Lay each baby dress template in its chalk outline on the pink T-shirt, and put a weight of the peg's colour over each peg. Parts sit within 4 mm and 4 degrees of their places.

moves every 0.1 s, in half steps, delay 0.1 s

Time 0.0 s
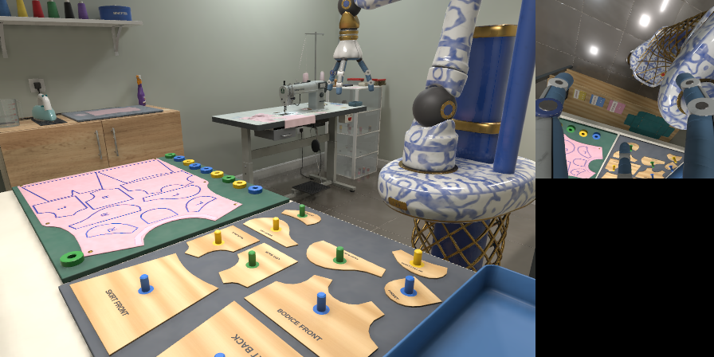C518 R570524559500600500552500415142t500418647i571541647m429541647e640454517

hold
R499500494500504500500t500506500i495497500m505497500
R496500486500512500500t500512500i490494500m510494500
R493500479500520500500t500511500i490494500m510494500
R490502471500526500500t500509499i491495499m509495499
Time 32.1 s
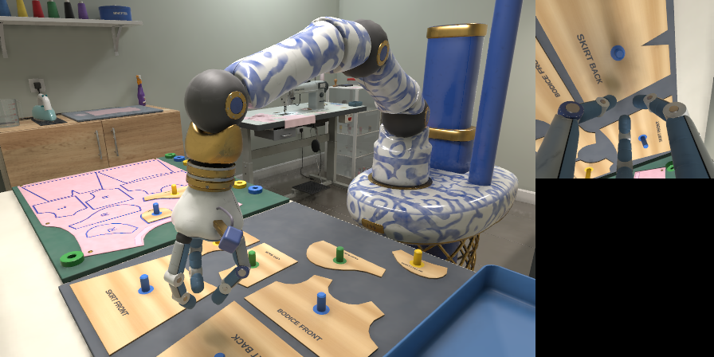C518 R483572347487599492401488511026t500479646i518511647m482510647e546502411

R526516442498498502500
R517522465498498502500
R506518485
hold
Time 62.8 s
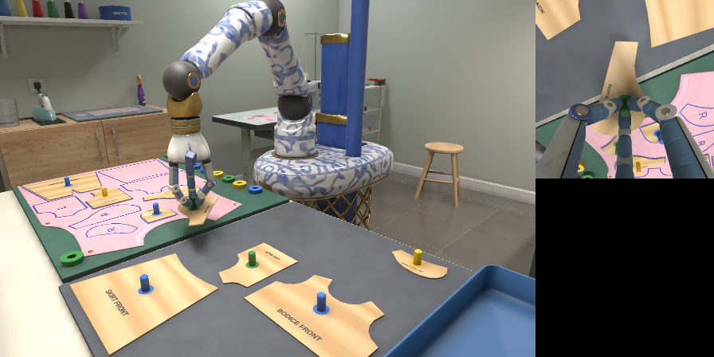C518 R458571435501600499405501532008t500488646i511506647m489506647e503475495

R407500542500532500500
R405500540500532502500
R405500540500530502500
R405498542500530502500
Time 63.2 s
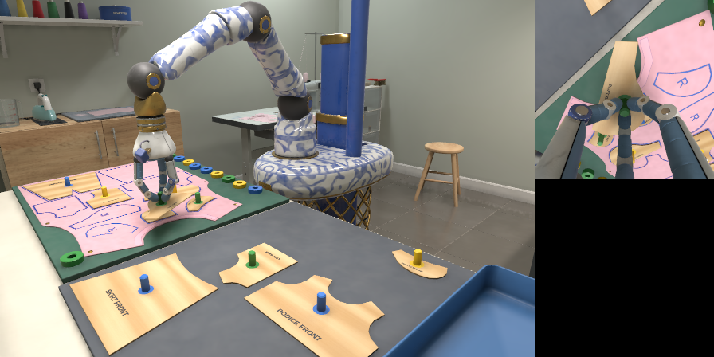C518 R437571445501600499416501554008t500488646i511506647m489506647e494479496

R405498542500530500500
R405500540500530500500i490496495m509493495
R405500540498532502500
R407500540498532502500
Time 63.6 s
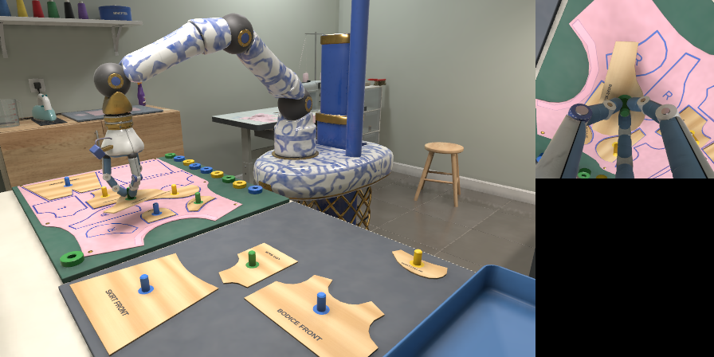C518 R416571454501600499431501572009t500488646i511506647m489506647e482486497

R414504537500528502500
R426512531500524502500
R449520522500516502500
R471524512500508500500
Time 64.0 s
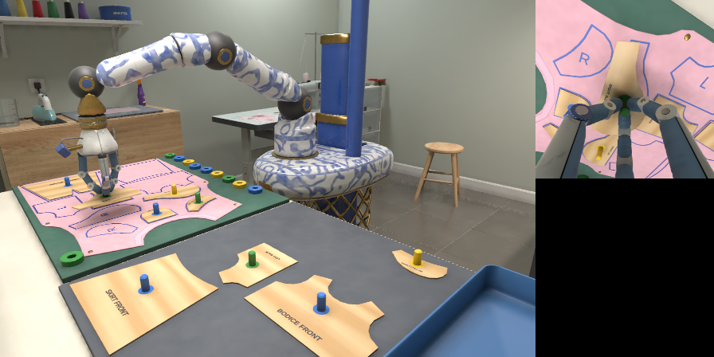C518 R400574461500600499444501583009t500488646i511506647m489506647e471496499

R488518504
hold
hold
hold
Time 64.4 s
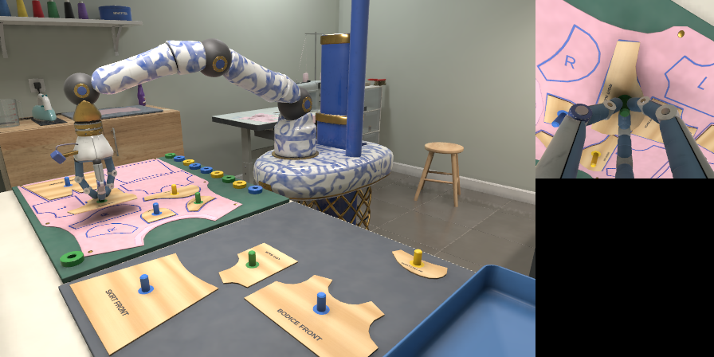C518 R399576462501600499446501584009t500488646i511506647m489506647e470498499

R502526500498506500500
R504548497498510500500t500506497i493496496m507495495
R502542498500508500500t500502499i498499499m503498499
R502522500t500499500i501500500m499500500
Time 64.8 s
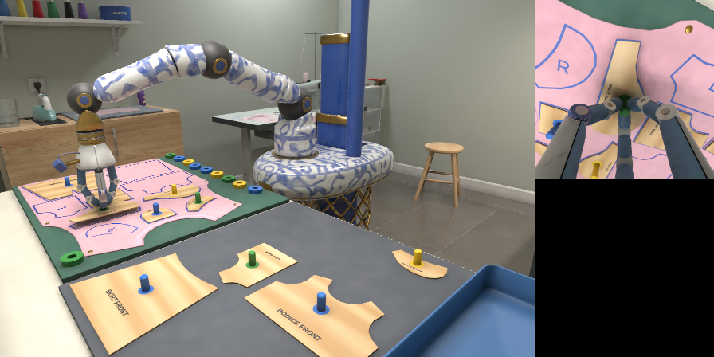C518 R399583461501600499450502587009t500488646i511506647m489506647e470500498

Rt500499500i501501500m499501500
Rt500498500i501501500m498501500
Rt500498500i502501500m498501500
Rt500494500i505503500m495503500
Rt500494500i505503500m495503500
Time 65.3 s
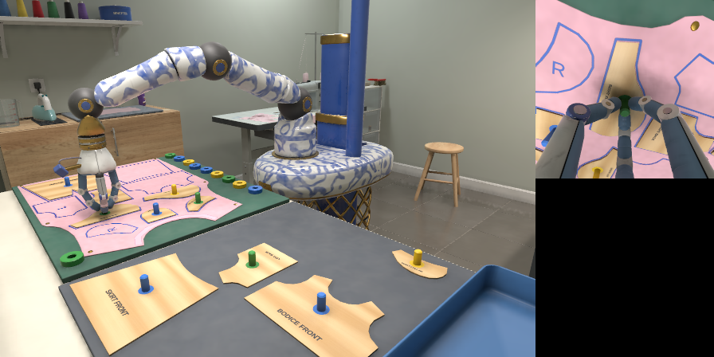C518 R399584461500600498450502587014t500485647i513508647m486508647e470500498

hold
R500484500
R502464498
R517450489502498502500
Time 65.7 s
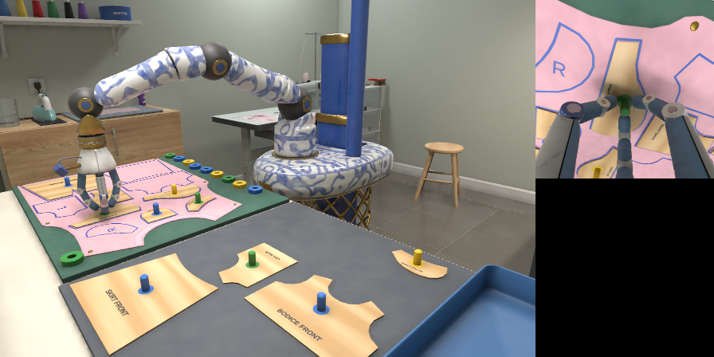C518 R399582461500600498450502587025t500479647i518510647m482510647e470499498

R539446476502496502500
R563458460504494501500
R581478448507492503500
R590492440507492503500
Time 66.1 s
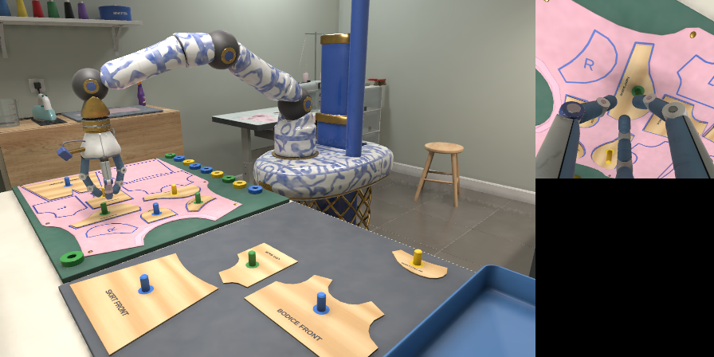C518 R409572455499600501447499585025t500479647i518510647m482510647e480491494

R594496440507492503500
R592498440507492503500
R594500440507492503500
R594500440505492503500
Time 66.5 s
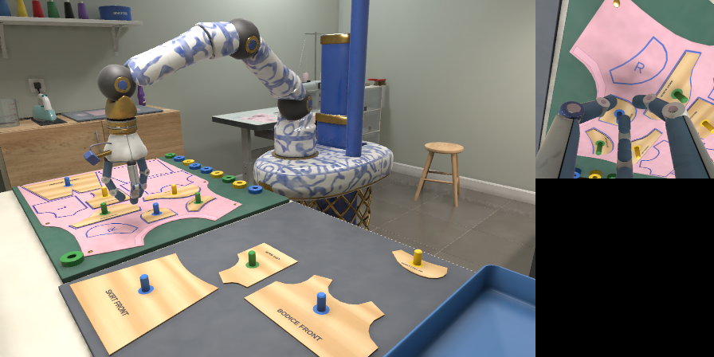C518 R430572441496600506442493581025t500479647i518510647m482510647e494487488

R593500442505490503500
R592500440505490503500
R592500440507492505500
R592500440507492505500
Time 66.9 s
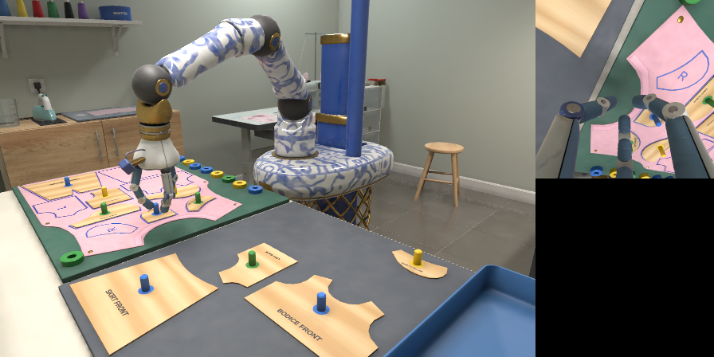C518 R450572428492599509437488577025t500479647i518510647m482510647e506487483

R594500440505492503500
R592498440505492503500
R592500440505492505500
R594500440505492505500
